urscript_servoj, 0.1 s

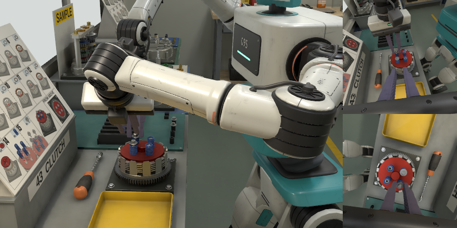R joints 134 -3 -135 91 -36 56 153, 430 3 114, 0 0 -100, 100 -9 0, 20. L joints 93 57 -83 92 -47 80 -67, 451 157 196, -15 -69 -71, -98 20 0, 20. Torso joints 356. Base. Camera 484 970 549, -14 -92 -37, -99 15 0
servoj([2.3333, -0.0586, -2.3561, 1.5946, -0.6230, 0.9841, 2.6779]) # right
rq_move(216) # right
servoj([1.6161, 0.9952, -1.4557, 1.6070, -0.8234, 1.4007, -1.1663]) # left
rq_move(215) # left
set_torso([0.356])
set_base([0.000, 0.000, 0.0000])

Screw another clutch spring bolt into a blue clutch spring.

servoj([2.3248, -0.0174, -2.3149, 1.6190, -0.6790, 1.0082, 2.5098]) # right
servoj([1.6169, 0.9947, -1.4558, 1.6079, -0.8238, 1.4001, -1.1648]) # left
